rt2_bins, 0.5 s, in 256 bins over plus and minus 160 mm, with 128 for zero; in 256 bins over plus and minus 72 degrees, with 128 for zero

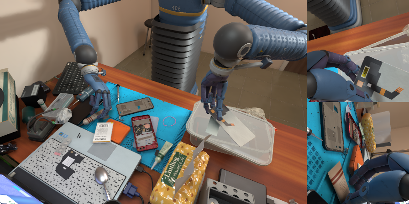R 931 26 27, 57 10 -81, 12 97 20, 39, tips 15 14 145, 24 68 142, 6 68 142, -9 32 71. L 792 437 114, 41 28 -86, 71 50 50, 50, tips 14 -13 144, 24 -75 142, 6 -82 142, -9 -32 70. Camera 1224 435 521, -64 -34 -69, -48 88 1

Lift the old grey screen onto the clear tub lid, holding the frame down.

0 148 131 127 128 128 128 172 128 128 128 128 128 128 128 128 128 128 128 128 108 108 135 127 128 129 162 128 125 128 128 131 128 128 133 128 128 128 128
